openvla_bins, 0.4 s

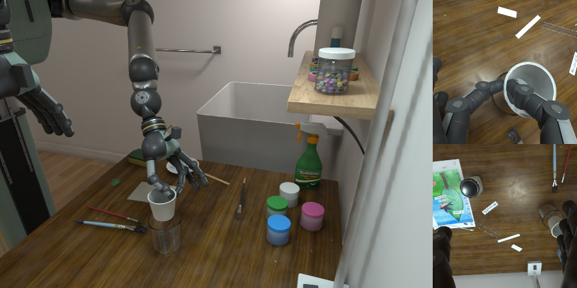R -315 1 482, 1 89 45, 31 -43 85, 126, tips 0 -75 145, 23 74 147, 0 74 147, -23 74 147. L -102 111 699, 32 93 -20, -78 14 -61, 0, tips 0 9 145, 23 -79 144, 0 -7 146, -23 -79 145. Camera 567, -1 -89 -45

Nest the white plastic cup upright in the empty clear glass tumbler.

128 128 128 128 128 128 255 128 128 128 128 128 128 128 128 128 128 128 128 128 138 133 128 128 128 0 128 128 128 128 128 128 128 128 128 128 128 128
